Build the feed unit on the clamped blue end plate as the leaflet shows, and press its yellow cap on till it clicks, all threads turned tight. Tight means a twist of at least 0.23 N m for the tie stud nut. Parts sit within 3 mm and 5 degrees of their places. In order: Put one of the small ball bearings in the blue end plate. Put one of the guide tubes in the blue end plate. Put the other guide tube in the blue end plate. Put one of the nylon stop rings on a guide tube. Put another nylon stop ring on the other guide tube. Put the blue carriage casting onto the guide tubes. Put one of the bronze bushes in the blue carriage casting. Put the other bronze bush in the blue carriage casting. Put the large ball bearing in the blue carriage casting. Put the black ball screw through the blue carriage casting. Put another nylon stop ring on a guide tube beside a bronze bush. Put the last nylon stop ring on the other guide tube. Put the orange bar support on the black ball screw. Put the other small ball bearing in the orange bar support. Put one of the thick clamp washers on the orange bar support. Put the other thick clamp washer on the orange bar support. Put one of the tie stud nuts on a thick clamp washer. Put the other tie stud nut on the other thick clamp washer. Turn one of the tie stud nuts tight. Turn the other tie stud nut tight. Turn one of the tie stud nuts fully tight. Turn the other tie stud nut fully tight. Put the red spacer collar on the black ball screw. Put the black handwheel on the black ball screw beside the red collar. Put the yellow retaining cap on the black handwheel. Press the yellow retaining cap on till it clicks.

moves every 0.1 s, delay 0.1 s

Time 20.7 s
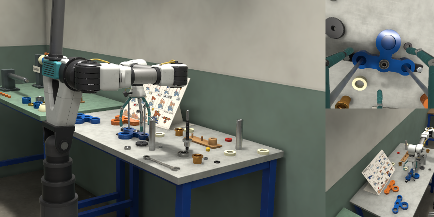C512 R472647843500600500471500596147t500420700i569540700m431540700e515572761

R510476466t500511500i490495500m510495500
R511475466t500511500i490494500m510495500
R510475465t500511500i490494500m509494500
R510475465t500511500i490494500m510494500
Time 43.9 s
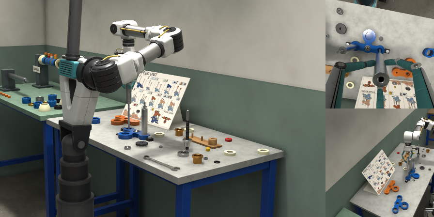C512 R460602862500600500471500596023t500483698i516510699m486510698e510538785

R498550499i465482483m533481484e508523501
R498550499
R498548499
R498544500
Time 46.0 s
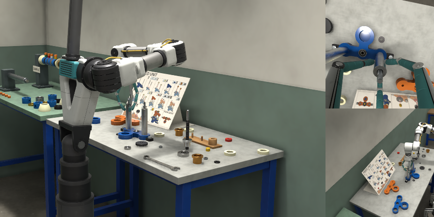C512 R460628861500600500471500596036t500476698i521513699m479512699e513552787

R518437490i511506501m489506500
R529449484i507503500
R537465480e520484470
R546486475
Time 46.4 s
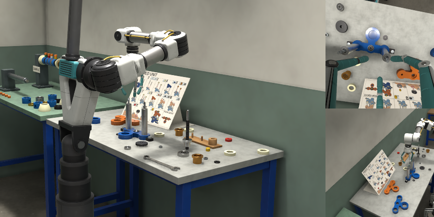C512 R467609858500600500471500596065t500461699i533519699m467519699e515542782

R553502471m499500500
R557513468
R560517467
R559518467
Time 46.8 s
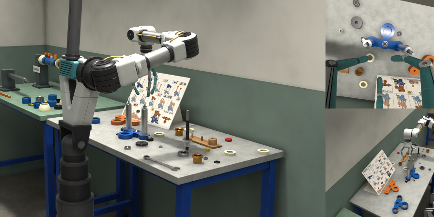C512 R485609848500600500471500596066t500461699i534519699m466519699e526542769

R559518467e527515452
R559517468
R558517468
R558518468
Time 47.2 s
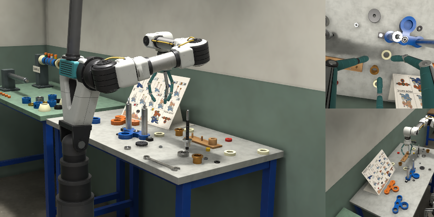C512 R505615837500600500471500596066t500461699i534519699m466519699e535547753

R559518468
R559517468e513516456
R559517468e510513458
R559517468e508513460
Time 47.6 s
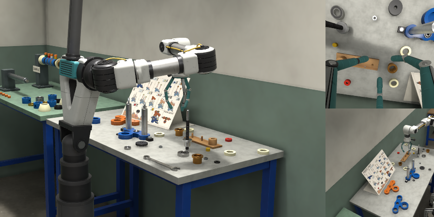C512 R525621826500600500471500596066t500461699i534519699m466519699e541553738

R559517468e506513463
R559518468e505515466
R559517468e503512468
R559517468
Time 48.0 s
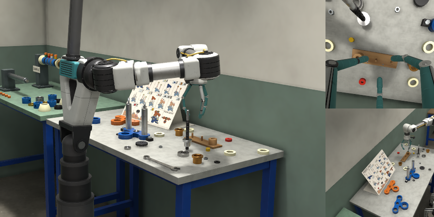C512 R546628816500600500471500596066t500461699i534519699m466519699e543557725

R559517468
R558518468
R559517468500501500500
R559517468e500510486
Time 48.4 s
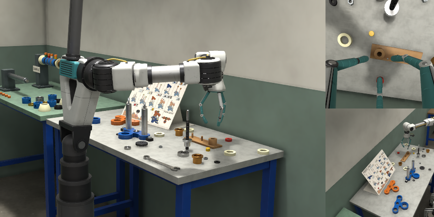C512 R564633806500600500471500596066t500461699i534519699m466519699e544562716

R559517468e500508491
R559517468
R559517467
R559517467
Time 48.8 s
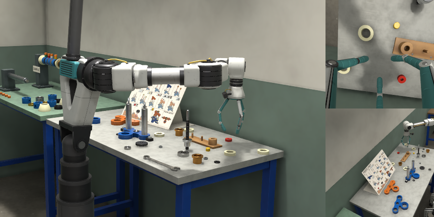C512 R587640794499600500472499596066t500461699i534519699m466519699e544564712

R559516468
R555516470
R550516473e501509521
R538514479
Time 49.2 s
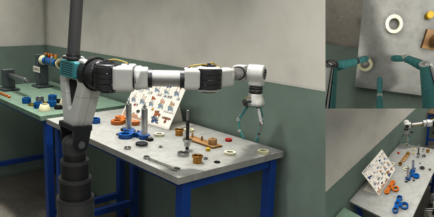C512 R607646784499600500472499596066t500461699i534519699m466519699e544568715

R526511485
R513506492
hold
hold
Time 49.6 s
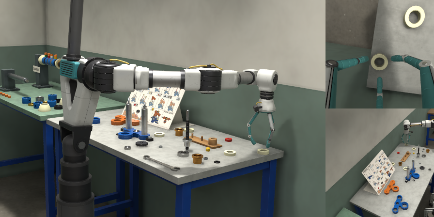C512 R616650779499600500472499596066t500461699i534519699m466519699e544570720

R498499500
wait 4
R498497501
hold
hold
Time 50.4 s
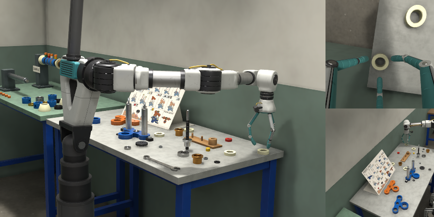C512 R616651779500600500472500596066t500461699i534519699m466519699e544571720

R498507501
R499516501
R499522501
R499519501
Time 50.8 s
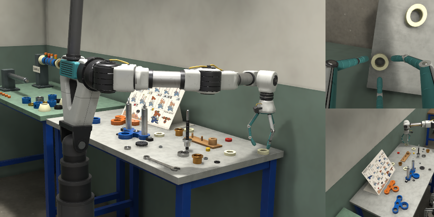C512 R616653779499600500472500596066t500461699i534519699m466519699e544572720

R498512500
hold
hold
hold
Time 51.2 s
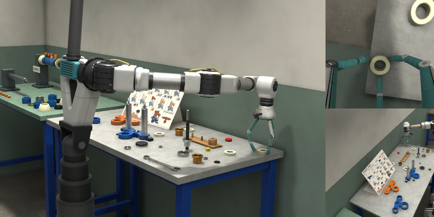C512 R616658779499600500472500596066t500461699i534519699m466519699e544574721

hold
Rt500505500i495498500m505498500
Rt500511500i491495500m509495500
Rt500501500i499500500m501500500
Rt500505499i494496499m507496499
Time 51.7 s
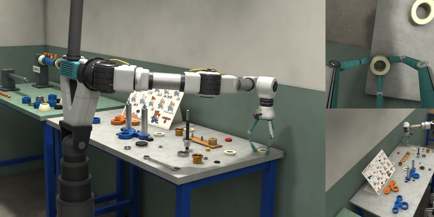C512 R616658779500600500472500596052t500469700i528516699m472516699e544574721

Rt500503500i498499500m502499500
Ri496498500m504498500
Rt500500501i499500500m501499500
Rt500504499i494496499m507496499
Rt500508497i489493497m512493497
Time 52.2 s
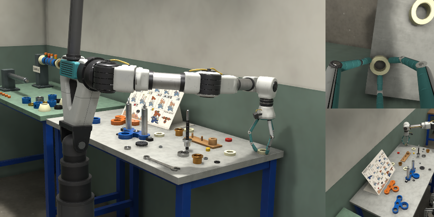C512 R616658779500600500472500596049t500469700i527516699m474516699e544574721

Rt500511497i486492496m514492496
R498492500
R498480500t500509498
R493466502
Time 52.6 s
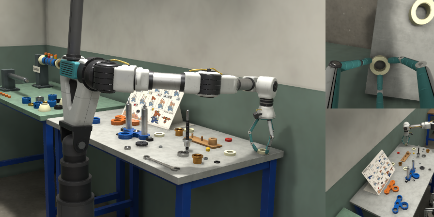C512 R616658779499600500472500596046t500471699i526515699m475515699e544574721

R485456506e500480492
R471455512e500479485
R456461517e498481478
R443468522e499487479
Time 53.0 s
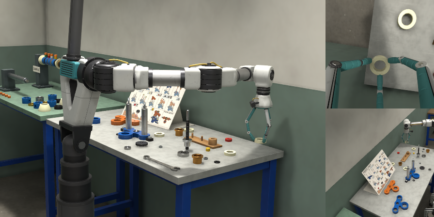C512 R611644782500600500472500596046t500471699i526515699m475515699e544568717

R438473523e498488481
R437474525
R437475525
R436475525
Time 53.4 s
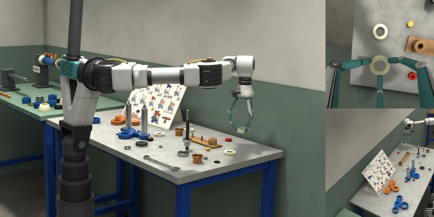C512 R591635789500600500472500596046t500471699i526515699m475515699e544563710

R436475525
R436475525e499487503
R437475525
R437475525
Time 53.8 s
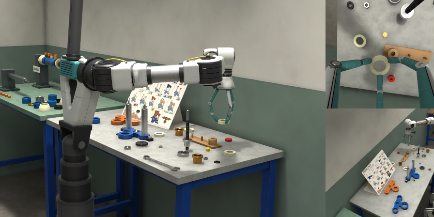C512 R570627798500600500472500596046t500471699i526515699m475515699e543560709

R437476525
R437476525
R437475526500499500500
R437475525e498484523
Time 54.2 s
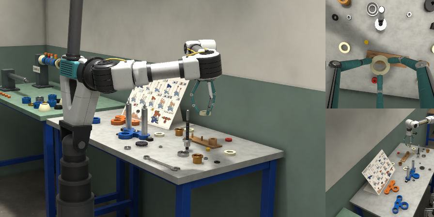C512 R549620806500600500472500596046t500471699i526515699m475515699e543555714

R437475525e497482525
R437476525
R437475525
R437475525
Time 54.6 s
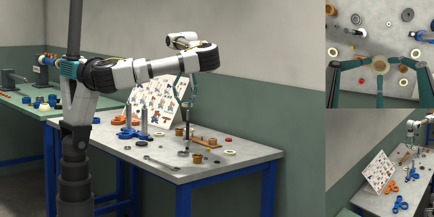C512 R531613813501600500471500596046t500471699i526515699m475515699e542549723

R437475525e490479536
R436476525e488478536
R437476525e485476538
R437477525
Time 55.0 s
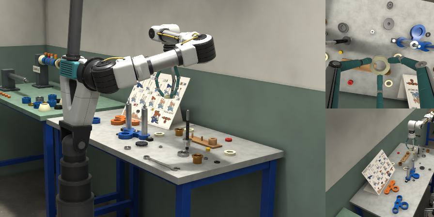C512 R508604823501600500471500596046t500471699i526515699m475515699e539542736

R438479525
R442490523
R450508520
R463528514
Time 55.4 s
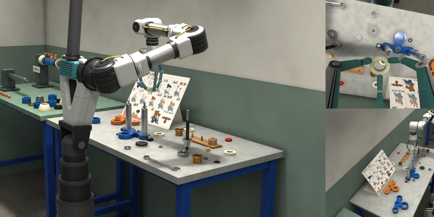C512 R488598831501600500471500596046t500471699i526515699m475515699e532535750

R479544508e501521516
R491547503e505522507
R497539500
R498525499
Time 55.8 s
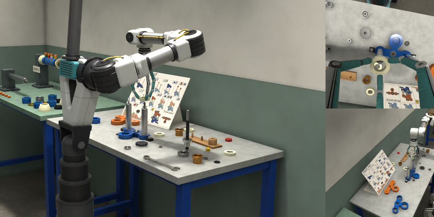C512 R481612833500600500471500596046t500471699i526515699m475515699e531539757

hold
hold
hold
hold
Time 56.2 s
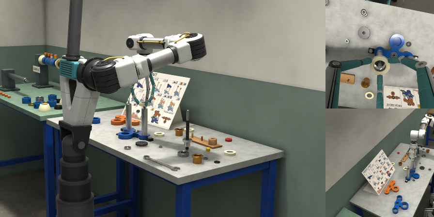C512 R481617833500600500471500596046t500471699i526515699m475515699e532542758

hold
hold
R499500501
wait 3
R498504500
R498510500
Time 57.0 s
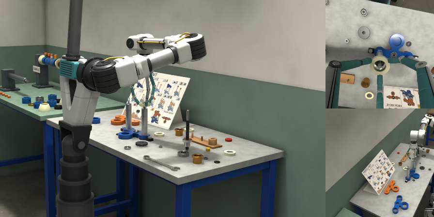C512 R481617834500600500471500596046t500471699i526515699m475515699e532543758

R498516500
R499520500
R499529500
R499538500
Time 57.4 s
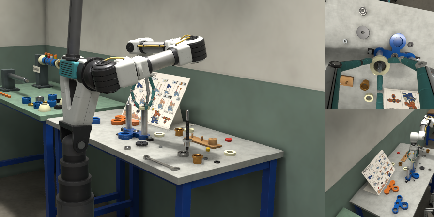C512 R481622833500600500471500596046t500471699i526515699m475515699e532545758

R499546500
R498548500e504527503
R498548500e503526503
R498545500
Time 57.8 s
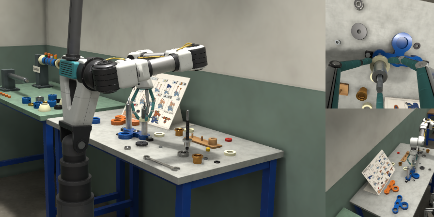C512 R481638833500600500471500596046t500471699i526515699m475515699e534553760

R498536500
R499526500
R499514500
hold
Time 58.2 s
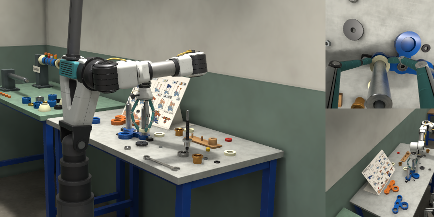C512 R481650833500600500471500596046t500471699i526515699m475515699e534561761

hold
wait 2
Rt500504499i493496498m507496498
R499500500t500499500i500500501m500500501
R499499500i501501500m499501500
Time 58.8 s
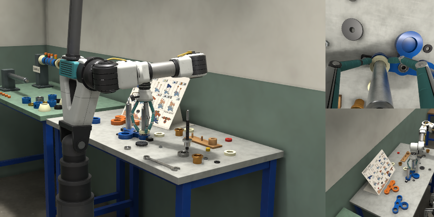C512 R481651833500600500471500596046t500470699i526515699m475515699e534562761

R498497500t500499500i501501500m499501500
R498486500t500498500i502501499m498501499
R499473500t500497500
R501456499t500493500i506503500m493504500
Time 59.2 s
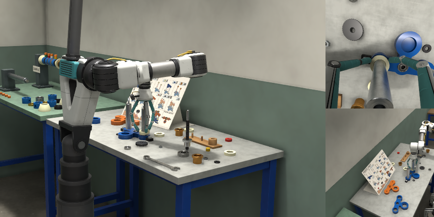C512 R481649833500600500471500596051t500468699i528516699m473516699e534561761

R504443497e501469488
R506433496t500495501e500462485
R507430495e499461484
R507429495e498463485
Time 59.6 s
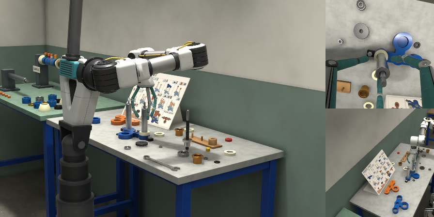C512 R483630832500600501471499596065t500461699i533519699m467520699e534552758

R508431494e497466483
R513437491i501501501e498470481
R519449486
R533468478
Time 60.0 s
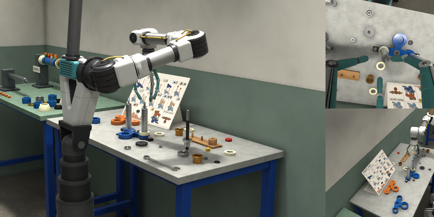C512 R486608830500600501471500596066t500460700i534520700m466520699e533540752

R545486471
R553500465
R557505463
R557507462e513517447
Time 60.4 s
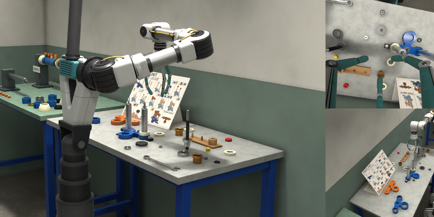C512 R501603820500600501471499596066t500460700i534520700m466520699e537539739

R557508462e510516448
R557508462e507516449
R557509463e505516452
R555516464e502519454
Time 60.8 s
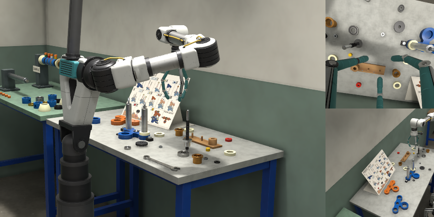C512 R521606808500600501471499596066t500460700i534520700m466520699e541544721

R553524466
R549532467
R547537469
R546539470
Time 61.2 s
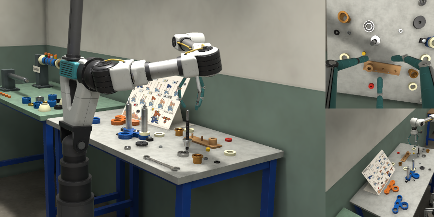C512 R540614796500600500471499596066t500460700i534520700m466520699e542551706

R546541470
R547541470500501499500e496521472
R546541469e495517474
R546540469e495518477
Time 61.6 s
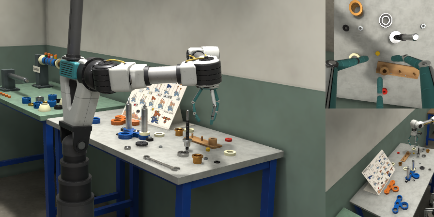C512 R556628786499600500471500596066t500460700i534520700m466520699e541560696

R546540470e496518482
R543540472
R538538475
R527531481
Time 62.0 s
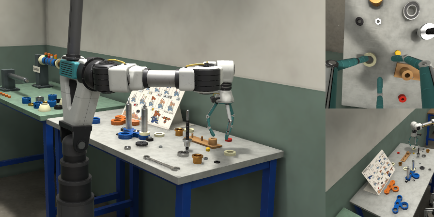C512 R571642776499600500471500596066t500460700i534520700m466520699e540565690

R517523488
R508513495
hold
R500500500
